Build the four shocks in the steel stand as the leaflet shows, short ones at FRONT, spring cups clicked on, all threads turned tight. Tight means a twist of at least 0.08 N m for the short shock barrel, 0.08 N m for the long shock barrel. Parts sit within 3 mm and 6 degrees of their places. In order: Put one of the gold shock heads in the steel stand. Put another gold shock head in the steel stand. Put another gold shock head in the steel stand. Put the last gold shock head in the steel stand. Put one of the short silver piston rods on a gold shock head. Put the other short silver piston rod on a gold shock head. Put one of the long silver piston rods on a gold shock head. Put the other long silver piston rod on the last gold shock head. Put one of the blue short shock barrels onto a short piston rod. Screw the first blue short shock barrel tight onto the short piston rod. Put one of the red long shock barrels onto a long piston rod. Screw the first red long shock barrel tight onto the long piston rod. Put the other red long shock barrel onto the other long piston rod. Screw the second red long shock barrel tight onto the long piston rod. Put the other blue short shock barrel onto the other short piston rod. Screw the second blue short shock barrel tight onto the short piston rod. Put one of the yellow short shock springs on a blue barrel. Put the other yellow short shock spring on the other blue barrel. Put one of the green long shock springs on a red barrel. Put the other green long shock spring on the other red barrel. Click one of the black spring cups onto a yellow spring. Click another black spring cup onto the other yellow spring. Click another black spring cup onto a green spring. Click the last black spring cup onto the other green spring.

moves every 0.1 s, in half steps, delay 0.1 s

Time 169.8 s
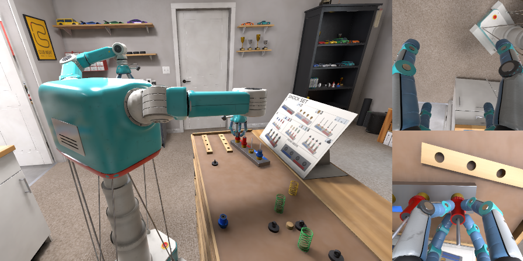C522 R551596472500600500552500585018t500485623i515500623m500517623r484500623e543535401 L387535538500600500583500444126t500573623i573500623m500427623r427500623e318502529

R500498500500606500500t500512493i480500488m500482489r519500489e500492500
R500496500500606500500i481500489m500483490
R499496498499606498500m500484491
R497496499499608498500
R497496499502606499500
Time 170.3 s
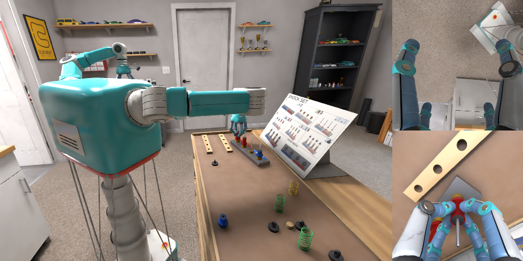C522 R551596472500600499600500494014t500487622i513500622m500514622r486500622e543535402 L387535538500600500583500444126t500573623i573500623m500427623r427500623e318502529

R499496498502606499500
R499496498500608500500
R499498498500608500500
R497498499499606498500
R497496499499606498500
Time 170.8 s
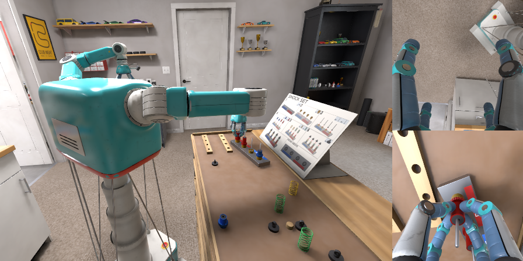C522 R551596472499600500558500418014t500487622i513500622m500514622r486500622e543535401 L387535538500600500583500444126t500573623i573500623m500427623r427500623e318502529

R497496499500608500500
R499498498500606500500
R499498498500606500500
R499498498500606500500
R499496498499606498500
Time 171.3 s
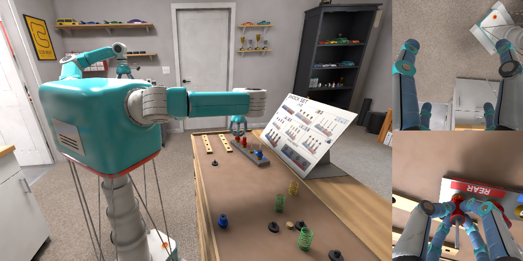C522 R551596472499600500463500407014t500487622i513500622m500514622r486500622e543536401 L387535538500600500583500444126t500573623i573500623m500427623r427500623e318502529

R498496501499608498500
R498496501500606500500
R499498498502606499500
R499498498500606500500
R499498498500606500500
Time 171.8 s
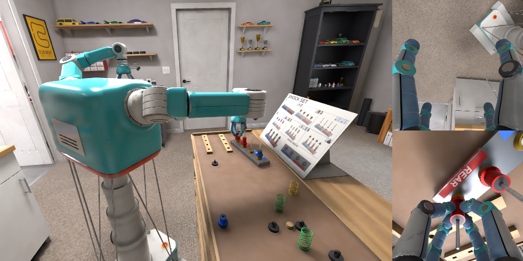C522 R551596472500600500400500490014t500487622i513500622m500514622r486500622e543537401 L387535538500600500583500444126t500573623i573500623m500427623r427500623e318502529

R497498499500606500500
R497496499499608498500
R499496498500608500500
R500498500500608500500
R500498500500598500500
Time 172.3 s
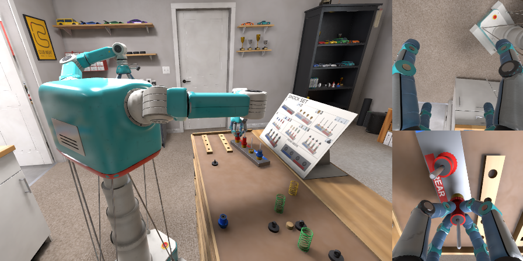C522 R551596472500600500430500572014t500487622i513500622m500514622r486500622e543537401 L387535538500600500583500444126t500573623i573500623m500427623r427500623e318502529

R497496499500562500500
hold
R500498500500504500500
hold
hold
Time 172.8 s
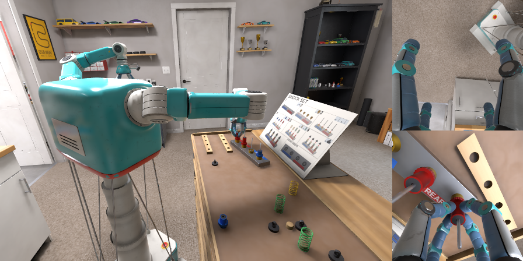C522 R551596472499600500471500596014t500487622i513500622m500514622r486500622e543538401 L387535538500600500583500444126t500573623i573500623m500427623r427500623e318502529

R499496498500496500500t500507496i486500492m500488494r514500493
R499496498500492500500t500502499i495500498m500496498r505500498
R499496498502486499500t500499500i501500500m500501500r499500500
R497498499502474499500t500498500i502500500m500502500r498500500
R499498498500442500500t500497500i503500500m500503500r497500500
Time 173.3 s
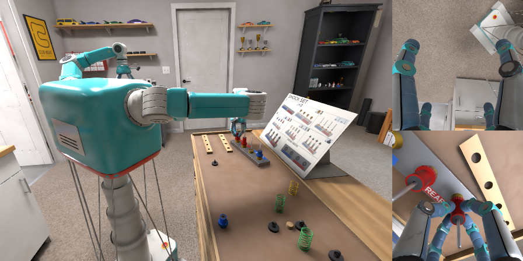C522 R551596472499600500465500594016t500486622i514500623m500515622r485500623e543538401 L387535538500600500583500444126t500573623i573500623m500427623r427500623e318502529

R499498498500410500500t500497500i503500500m500503500r497500500e501490502
R500496500500398500500m500502500
R499496498500396500500
R499498498500394500500t500498500i503500500m500501500r498500500
R499496498500394500500t500498501m500502501r498500500
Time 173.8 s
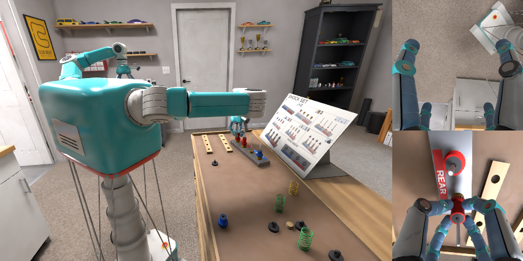C522 R551596472499600500410500543023t500482622i518500623m500518622r482500623e543536401 L387535538500600500583500444126t500573623i573500623m500427623r427500623e318502529

R498496501500394500500t500498501r498500500
R497496499500396500500t500498501m500502501
R499498498500394500500i501500500
R499498498501394502500
R500498500501394502500m500501500
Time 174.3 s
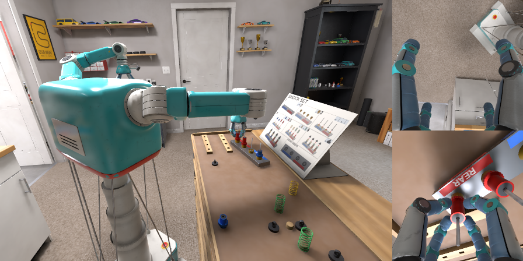C522 R551596472500600500414500449028t500479623i520500623m500520623r480500623e543536401 L387535538500600500583500444126t500573623i573500623m500427623r427500623e318502529

R500496500500394500500r499500500
R499496498500394500500
R499496498500394500500
R499498498500394500500
R499498498501394502500
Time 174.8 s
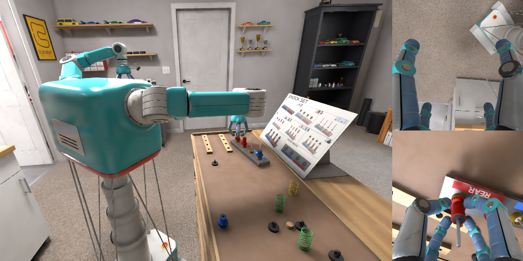C522 R551596472500600499495499400029t500479623i521500623m500521623r479500623e543536401 L387535538500600500583500444126t500573623i573500623m500427623r427500623e318502529

R499498498501394502500
R499496498500394500500
R499498498500394500500
R499498498501394502500
R499498498501394502500
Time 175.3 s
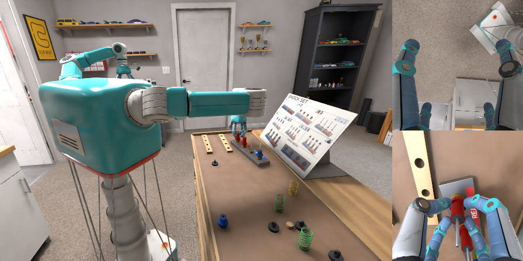C522 R551596472500600500581500441029t500479623i521500623m500521623r479500623e543536401 L387535538500600500583500444126t500573623i573500623m500427623r427500623e318502529

R499496498500394500500
R497496499500394500500
R497496499500402500500
R500498500500440500500
R500498500500478500500
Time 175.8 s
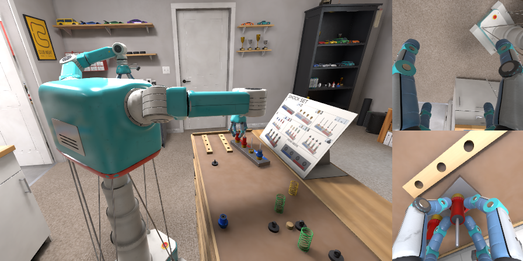C522 R551596472500600500594500533029t500479623i521500623m500521623r479500623e543535401 L387535538500600500583500444126t500573623i573500623m500427623r427500623e318502529

hold
hold
R499496498500504500500t500504500i497500500m500496500r503500500
R499496498500508500500t500505500i496500500m500495500r504500500
R499496498500514500500t500505500i496500500m500495500
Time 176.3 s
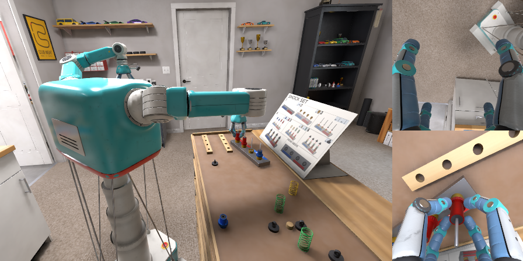C522 R551596473500600500591500542028t500480623i520500623m500521623r479500623e543535401 L387535538500600500583500444126t500573623i573500623m500427623r427500623e318502529

R499498498500526500500t500504500i496500500m500495500r504500500
R499498498500558500500i496500500r504500500
R499498498502592499500t500504498i495500498m500494497r505500498
R497498499502606499500t500509495i489500494m500487493r511500494
R499498498500608500500t500512493i484500491m500483490r516500491
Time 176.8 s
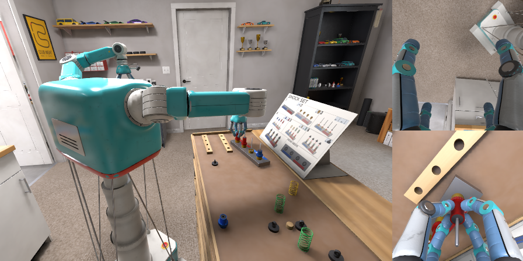C522 R551596472500600500600500499017t500485623i515500623m500515623r484500623e543536401 L387535538500600500583500444126t500573623i573500623m500427623r427500623e318502529

R500496500500608500500t500512493m500483490
R498496501499608498500m500483490r515500492
R497496499499608498500i485500492e500492500
R499496498500610500500
R499496498500608500500
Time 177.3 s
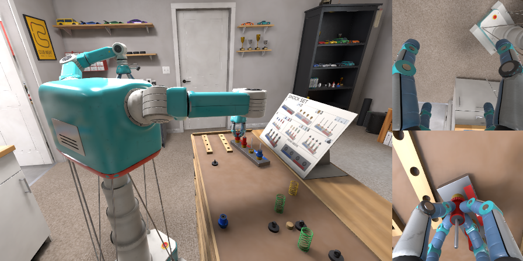C522 R551597472500600500552500415014t500487622i513500622m500514622r486500621e543536401 L387535538500600500583500444126t500573623i573500623m500427623r427500623e318502529

R497496499500608500500
R497496499499608498500
R499496498499608498500
R499498498500610500500
R499498498502604499500
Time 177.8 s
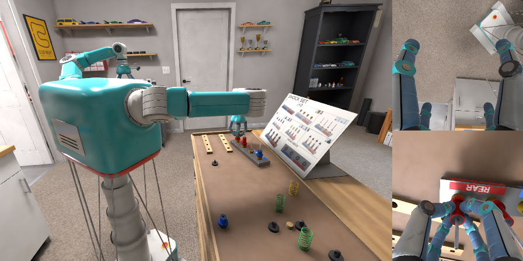C522 R551597472500600499456499410014t500487622i513500622m500514622r486500621e543536401 L387535538500600500583500444126t500573623i573500623m500427623r427500623e318502529

R497496499500582500500
R497496499500558500500
R500496500500546500500
R500496500500544500500
R497498499500544500500
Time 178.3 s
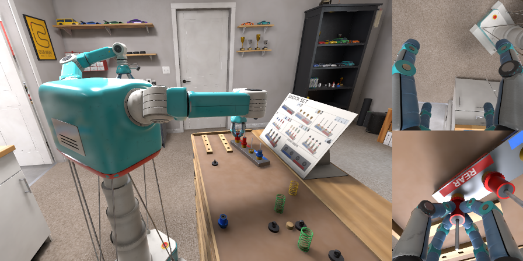C522 R551597472499600500407499464014t500487622i513500622m500514622r486500621e543536401 L387535538500600500583500444126t500573623i573500623m500427623r427500623e318502529

R497498499499542498500
R499496498499532498500
R499496498500522500500
R499496498500516500500
R499498498500516500500
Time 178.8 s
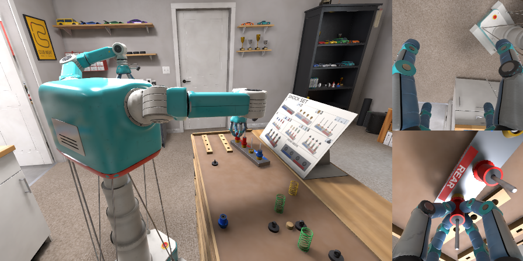C522 R551597472500600500400500492014t500487622i513500622m500514622r486500621e543537401 L387535538500600500583500444126t500573623i573500623m500427623r427500623e318502529

R499496498500494500500
hold
hold
hold
hold
Rt500506497i492500496m500491496r508500496
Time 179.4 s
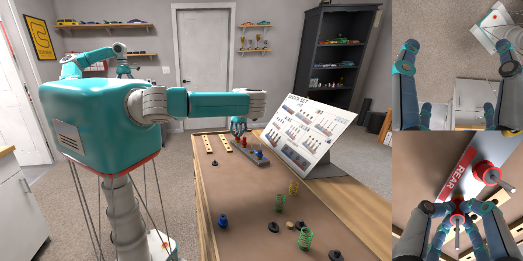C522 R551597472500600499400500491014t500487622i513500622m500514622r486500621e543537401 L387535538500600500583500444126t500573623i573500623m500427623r427500623e318502529

R497494499t500501500i499500500m500499500r501500500
R497492499t500499500i501500500m500501500r499500500
R499488498t500497500i503500500m500503500r497500500
R500480500t500496499i503500499m500503499r497500499
R500468500t500492500i508500500m500508500r492500500
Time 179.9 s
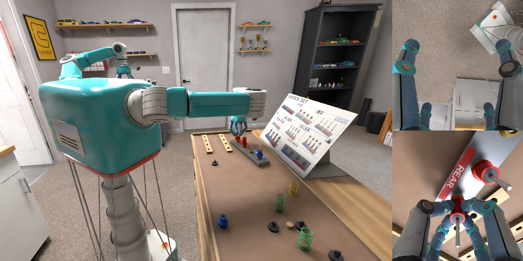C522 R551595472500600500400500492019t500484623i516500622m500516623r483500622e543536401 L387535538500600500583500444126t500573623i573500623m500427623r427500623e318502529

R499452498r493500501
R497436499i506500501
R497424499t500498500
R497422492500498500500i502500501
R491450459500486500500t500499500m500501500
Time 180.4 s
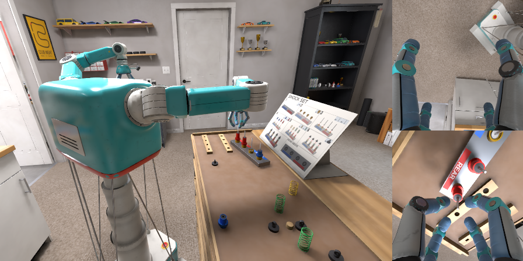C522 R551580472500600500400500491034t500476623i523500623m500524623r476500623e544530401 L387535538500600500583500444126t500573623i573500623m500427623r427500623e318502529

R483486423500472500500
R478512402500466500500r499500500
R477524400501466502500
R476528403501466502500
R476528403498464501500
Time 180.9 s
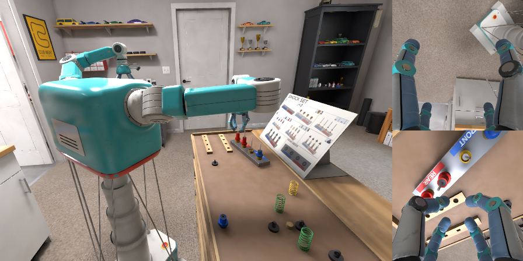C522 R546580451500600500406500466035t500476623i524500623m500524623r476500623e545526381 L387535537500600500583500444126t500573623i573500623m500427623r427500623e318502529

R477528398498464501500
R478526402501466502500
R477526406501466502500
R480526416500466500500
R485526437500464500500
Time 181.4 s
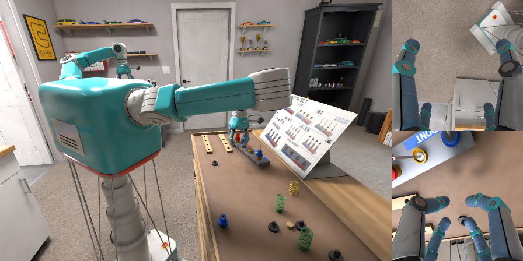C522 R539588425500600500422500437035t500476623i524500623m500524623r475500623e539518357 L387535537500600500583500444126t500573623i573500623m500427623r427500623e319502529

R492524463500466500500
R496514482498480501500
R498504494
hold
hold
B500500499
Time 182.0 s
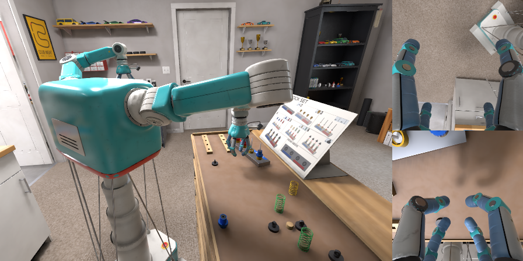C522 R538592418500600499436499423035t500476623i524500623m500524623r475500623e535514351 L387535538500600500583500444126t500573623i573500623m500427623r427500623e318502529

B500500491
B499500475
B498500457
R500496494 L501496496 B498499444
R501498496 B498497436
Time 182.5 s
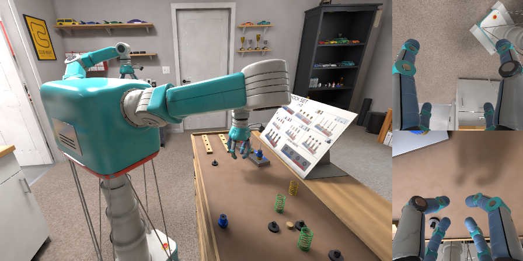C522 R537592410500600499431499428036t500476623i524500623m500524623r475500623e530514343 L394535538500600500579500439126t500573623i573500623m500427623r427500623e325502534

B498496432
L500498500 B499495435
B499493445
B499491459
B499489475
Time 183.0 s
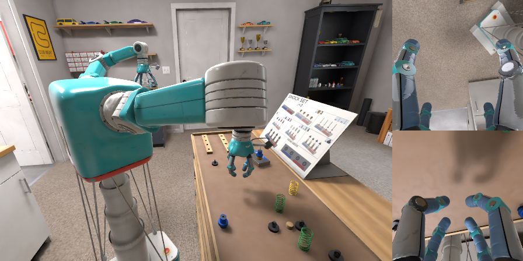C522 R530592380500600499417499445036t500476623i524500623m500524623r475500623e509514317 L420535538500600500563500423126t500573623i573500623m500427623r427500623e352502549

R501498502 L498498501
L494498502
R498496501
hold
hold
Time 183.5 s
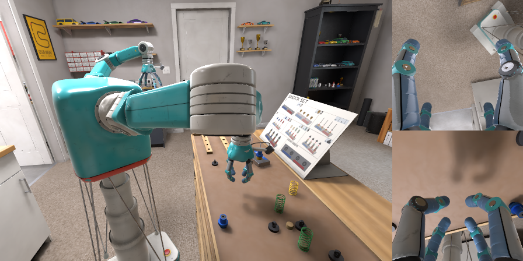C522 R529592376500600499414499448036t500476623i524500623m500524623r475500623e504514313 L425535538500600500560500420126t500573623i573500623m500427623r427500623e357502552

R492490488500488500500 B500500500
R482484472500476500500
R471490451500472500500
R461500433502472499500
R454506420502470499500
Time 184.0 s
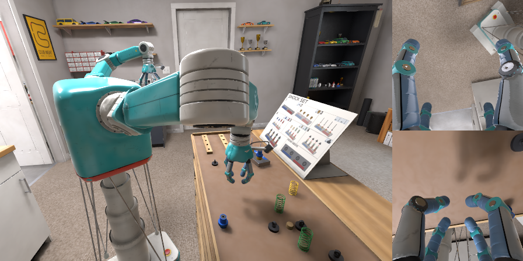C522 R526591370500600499422499437036t500476623i524500623m500524623r475500623e499509310 L425535538500600500560500420126t500573623i573500623m500427623r427500623e357502552

R451508417500470500500
R453508421500472500500
R458508425501472502500
R469514445499470503500
R481518468498472501500
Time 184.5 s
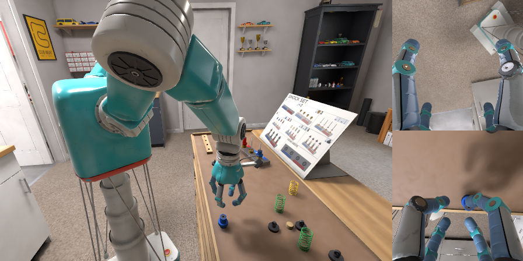C522 R514593349500600500442500418036t500476623i524500623m500524623r475500623e480492307 L425535538500600500560500420126t500573623i573500623m500427623r427500623e357502552

R491512486500484500500
hold
hold
hold
hold
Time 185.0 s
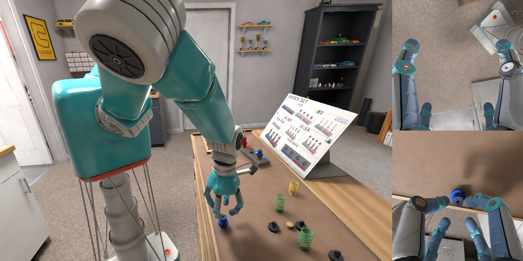C522 R511596345500600500453500412036t500476623i524500623m500524623r475500623e479491307 L425535538500600500560500420126t500573623i573500623m500427623r427500623e357502552

hold
R502498499
hold
R501498502
hold
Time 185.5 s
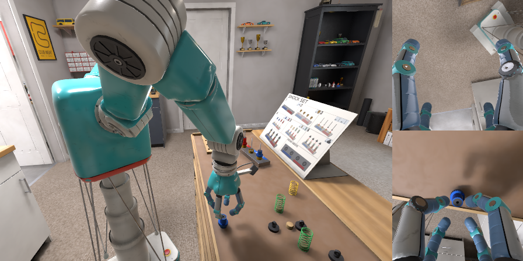C522 R511596345500600500453500412036t500476623i524500623m500524623r475500623e479491307 L425535538500600500560500420126t500573623i573500623m500427623r427500623e357502552

hold
R499498498
R499508498
R499528498
R500540500500498500500
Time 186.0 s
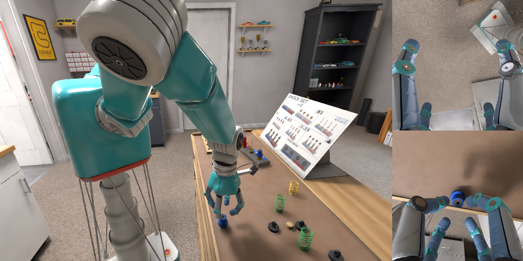C522 R511597345500600500453500412036t500476623i524500623m500524623r475500623e480491307 L425535538500600500560500420126t500573623i573500623m500427623r427500623e357502552

R500540500
R497526499
R497510499
hold
R500498500
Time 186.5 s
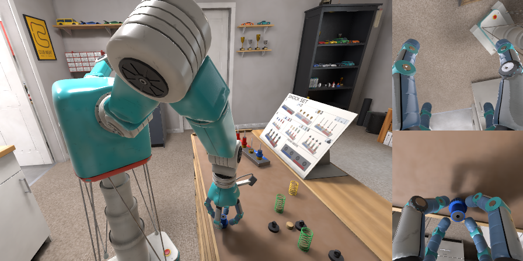C522 R511605345500600500454500411036t500476623i524500623m500524623r475500623e486496307 L425535538500600500560500420126t500573623i573500623m500427623r427500623e357502552

hold
Rt500508500i492500500m500492500r507500500
Rt500502500i497500499m500498500r502500500
Rt500506498i490500496m500491497r509500497
Rt500504500i495500500m500495500r504500500
Rt500503501i498500501m500497501r503500501
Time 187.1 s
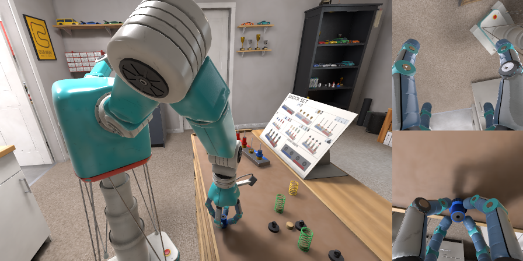C522 R511605345500600500454500411027t500480622i519500622m500520622r480500622e486497307 L425535538500600500560500420126t500573623i573500623m500427623r427500623e357502552

Rt500502502i499500502m500498502r501500502
Rt500503501i498500501m500497501r503500501
Rt500504498i494500498m500494497r506500498
Rt500510495i486500493m500486493r514500493
Rt500501500i499500500m500499500r502500500
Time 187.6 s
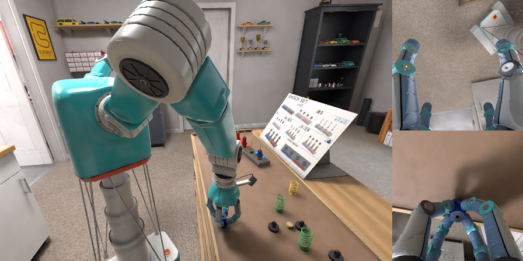C522 R511605345500600500454500411017t500485624i515500623m500515624r484500623e486497307 L425535538500600500560500420126t500573623i573500623m500427623r427500623e357502552

R500488500t500501500i499500500m500499500r501500500
R500472500t500506497i491500496m500491496r508500496
R507458515500486500500t500511494i484500491m500484491r516500491
R520454540500460500500t500509495i486500492m500486492r514500493e498506494
R532458565500442500500i488500494m500487493r512500494
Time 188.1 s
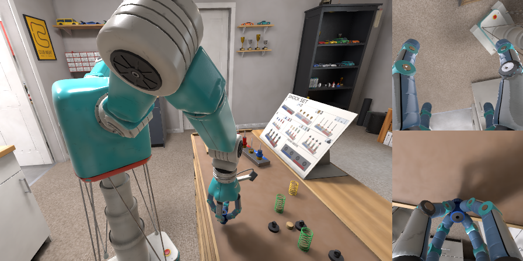C522 R512600346500600500457500410014t500486623i514500623m500514623r486500622e483494307 L425535538500600500560500420126t500573623i573500623m500427623r427500623e357502552

R542466581500436500500t500509495i487500493m500486492r513500493
R544470587500434500500t500510495i485500492m500485492r515500492
R544470587500434500500
R544472589500436500500t500511494i484500491m500484491r516500491
R544476589502436499500
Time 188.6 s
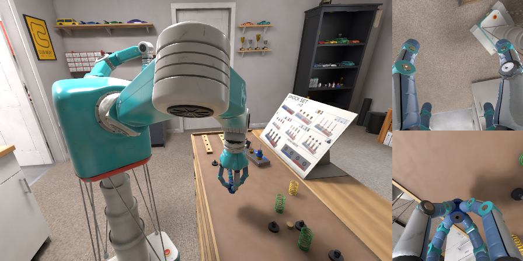C522 R522591367500600499515499401014t500486622i513500622m500513622r486500622e496506309 L425535538500600500560500420126t500573623i573500623m500427623r427500623e357502552

R544478589502436499500r515500492
R544480589500436500500
R545480590500434500500
R545480590500434500500e558538578
R542480589500434500500e551530582 Le500500500
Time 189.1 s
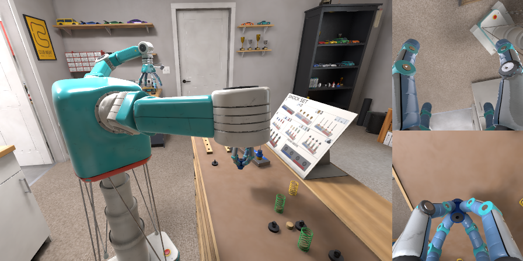C522 R535586392499600500569500428014t500486622i513500622m500513622r486500622e515523323 L425535538500600500560500420126t500573623i573500623m500427623r427500623e357502552

R542478589499436498500
R544480589501436497500
R544482587500434500500
R542480587500434500500
R542480589502434499500
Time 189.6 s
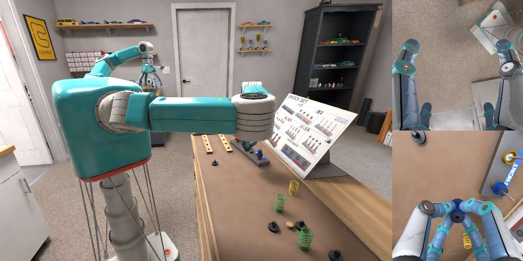C522 R547581416499600500598501480014t500486622i513500622m500513622r486500622e527530347 L425535538500600500560500420126t500573623i573500623m500427623r427500623e357502552

R542480587501434497500
R539482580499434498500
R532490565500434500500
R522502546500436500500
R512506523501450497500
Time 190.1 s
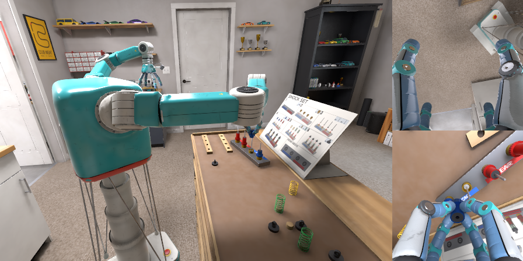C522 R558577438499600500591501541014t500486622i513500622m500513622r486500622e529531373 L425535538500600500560500420126t500573623i573500623m500427623r427500623e357502552

R505502509501476497500
R500498500
R497496499500500500500
hold
R497502499
